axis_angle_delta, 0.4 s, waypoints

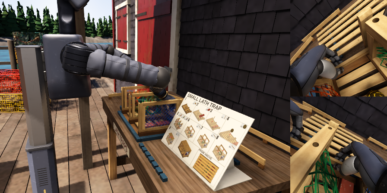R 622 86 94, 9 25 -97, 100 -2 8, 4, tips 15 36 124, 23 55 125, 5 54 125, -10 43 56, -22 42 51. L 629 246 94, -13 -6 -99, -99 5 12, 4, tips 15 -35 124, 23 -55 125, 6 -54 126, -10 -43 56, -22 -42 51. Base. Camera -2 -1052 545, 36 89 -27, 93 -37 2

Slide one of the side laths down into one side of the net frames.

right position: 0.0 0.0 0.0; rotation: -0.42 0.90 -0.09 0.8; gripper: 0.6; thumb: 0.0 -0.2 0.0; index: 0.0 0.2 0.0; middle: 0.0 0.2 0.0; ring: 0.0 -0.1 0.1; little: 0.0 0.0 0.0
left position: 0.0 0.0 0.0; rotation: -0.12 0.86 0.50 0.1; gripper: 0.6; thumb: 0.0 0.2 0.0; index: 0.0 -0.2 0.0; middle: 0.0 -0.2 0.0; ring: 0.0 0.0 0.0; little: 0.0 0.0 0.0
base: 0.0 0.0 0.0
